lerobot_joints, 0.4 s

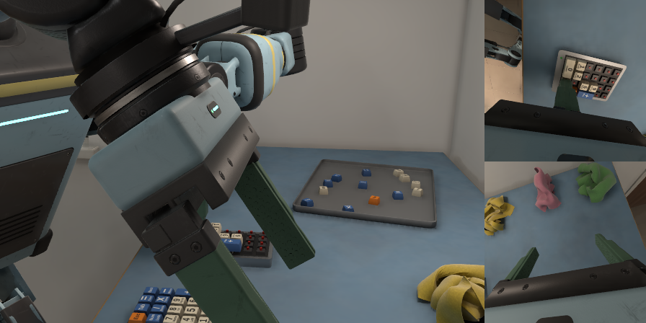R joints -24 146 61 80 -72 55 18, 690 -207 210, 52 22 -83, 39 -92 1, 110. L joints 135 42 -98 133 -82 84 -155, 367 148 45, 0 0 -100, 90 43 0, 0. Torso joints 341. Base. Camera 805 -443 363, -50 82 -28, 85 52 1
{"right_j1.pos": -23.9, "right_j2.pos": 145.6, "right_j3.pos": 61.4, "right_j4.pos": 79.5, "right_j5.pos": -71.5, "right_j6.pos": 55.5, "right_j7.pos": 17.8, "right_grip.pos": 100, "left_j1.pos": 135.5, "left_j2.pos": 42.2, "left_j3.pos": -98.4, "left_j4.pos": 133.1, "left_j5.pos": -81.9, "left_j6.pos": 83.9, "left_j7.pos": -154.8, "left_grip.pos": 0, "t1.pos": 341.1, "forward.pos": 0.0, "left.pos": 0.0, "turn_left.pos": 0.0}

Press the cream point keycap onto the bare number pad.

{"right_j1.pos": -24.1, "right_j2.pos": 145.6, "right_j3.pos": 61.3, "right_j4.pos": 79.4, "right_j5.pos": -71.6, "right_j6.pos": 55.3, "right_j7.pos": 17.8, "right_grip.pos": 100, "left_j1.pos": 134.5, "left_j2.pos": 42.2, "left_j3.pos": -99.1, "left_j4.pos": 133.1, "left_j5.pos": -83.3, "left_j6.pos": 83.3, "left_j7.pos": -154.7, "left_grip.pos": 0, "t1.pos": 342.5, "forward.pos": -0.2, "left.pos": 0.0, "turn_left.pos": 0.0}
